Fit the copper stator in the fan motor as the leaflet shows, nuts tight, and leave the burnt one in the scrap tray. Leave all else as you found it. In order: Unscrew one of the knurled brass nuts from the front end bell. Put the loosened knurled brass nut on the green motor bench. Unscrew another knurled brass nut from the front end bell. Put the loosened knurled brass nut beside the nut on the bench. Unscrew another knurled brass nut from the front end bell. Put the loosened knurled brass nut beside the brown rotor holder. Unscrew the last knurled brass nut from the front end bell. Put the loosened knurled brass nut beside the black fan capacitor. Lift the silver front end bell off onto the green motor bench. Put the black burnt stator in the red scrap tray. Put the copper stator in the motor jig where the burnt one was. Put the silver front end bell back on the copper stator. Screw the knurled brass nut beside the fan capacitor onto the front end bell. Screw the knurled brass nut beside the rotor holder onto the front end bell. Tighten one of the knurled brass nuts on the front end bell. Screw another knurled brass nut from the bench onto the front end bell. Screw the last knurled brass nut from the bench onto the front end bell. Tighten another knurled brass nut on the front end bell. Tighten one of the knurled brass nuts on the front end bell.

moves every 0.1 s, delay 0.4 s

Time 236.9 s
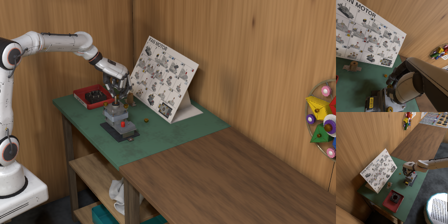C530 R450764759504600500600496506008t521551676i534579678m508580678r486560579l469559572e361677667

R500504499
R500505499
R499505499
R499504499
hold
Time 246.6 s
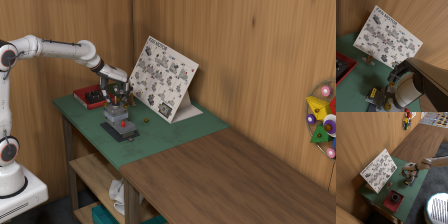C530 R447769758501600501590499543036t520538676i534596678m509597678r486557594l470556584e359675661

R500508500499518500500t505498501
R500507499499516500500t506498501
R503507499499510500500t507498501m499495498
R506506499t503499500m498493498
R509504499500502500500t498501499
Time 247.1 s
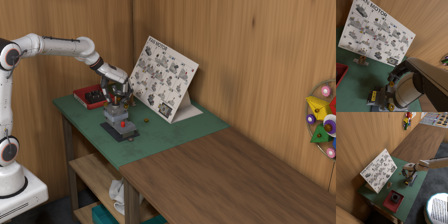C530 R448769758499600500598501519036t518539677i534596678m510597679r486557594l470556584e361676665

R512503500
R510502505
R507500508t498503500m501502501
R508500508t498504500m501503501
R511498506t498503500
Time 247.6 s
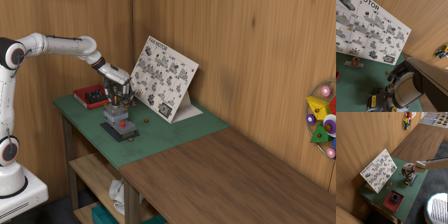C530 R451771759499600499600501507036t523536677i534596678m508592677r486557594l470556584e363678670

R510499501t498502499m500502500
R508499495t498504499
R505499489t498506498
R502498485t497509498
R500498483t494511498
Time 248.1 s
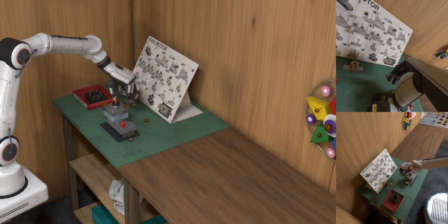C530 R456772763498600499600502506039t522535678i534596678m509594678r486557594l470556584e367680674

R499498483t489511498
R495499484t486512497
R492499486t483512497
R492501490t481512497
R494503496t479510497
